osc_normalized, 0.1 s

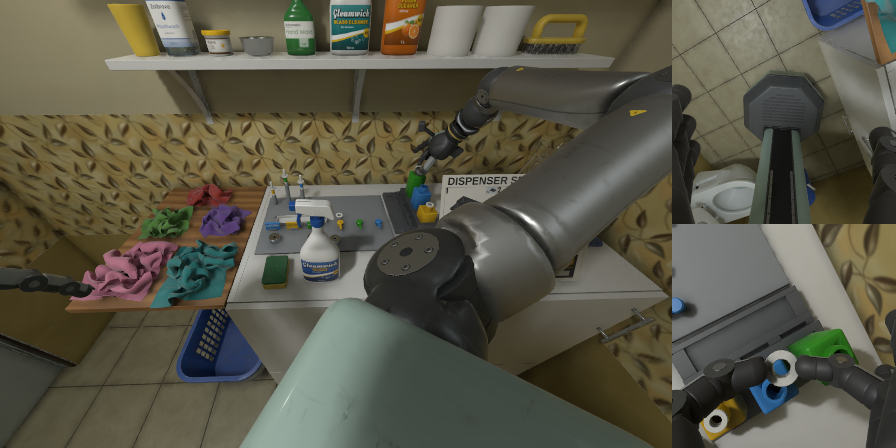R 190 -808 1035, 49 -13 -86, 12 -97 21, 18, tips 0 -20 129, 23 79 145, 0 15 131, -23 79 145. L 484 29 1132, 0 0 -100, 0 -100 0, 126, tips 0 76 145, 23 -74 147, 0 -74 147, -23 -74 147. Base. Head -61 42. Camera 93 -75 1406, 36 -64 -68, -87 -49 0

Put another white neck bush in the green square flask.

[-0.067, -0.125, 0.000, -0.013, -0.007, -0.042, 0.96, 0.000, 0.000, 0.000, 0.000, 0.000, 0.000, 0.000, 0.000, 0.000, 0.000, 0.000, 0.000, 0.002, -0.002, -0.001, 0.000, 0.000, 0.000, -1.00, 0.000, 0.000, 0.000, 0.000, 0.000, 0.000, 0.000, 0.000, 0.000, 0.000, 0.000, 0.000, 0.000, 0.000, 0.000, 0.000, 0.000]
